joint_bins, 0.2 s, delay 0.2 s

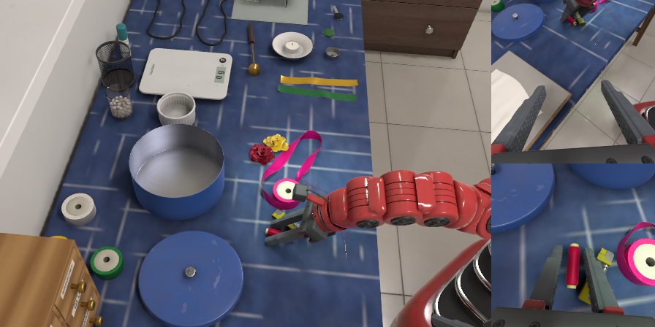R joints 24 5 -14 26 -47 -27 -159, 583 -425 15, 35 -54 -76, -84 -55 0, 30. L joints -34 12 29 18 95 -32 117, 584 -91 134, -1 -75 -66, -100 3 -2, 80. Torso joints 645. Camera 997 -53 944, -41 -46 -79, -77 64 3

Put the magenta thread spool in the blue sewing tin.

128 128 128 128 129 128 127 0 128 128 128 128 128 128 128 255 128
